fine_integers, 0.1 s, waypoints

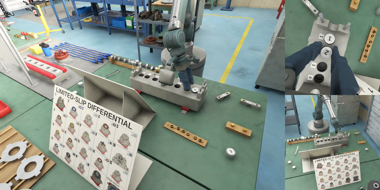R 486 221 111, 0 36 -93, 100 0 0, 31. Base. Camera 1149 429 633, -61 -46 -64, -55 83 -7
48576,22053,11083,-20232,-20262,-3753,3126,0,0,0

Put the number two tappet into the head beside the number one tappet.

48542,22029,10757,-20234,-20273,-3775,2435,73,-69,0
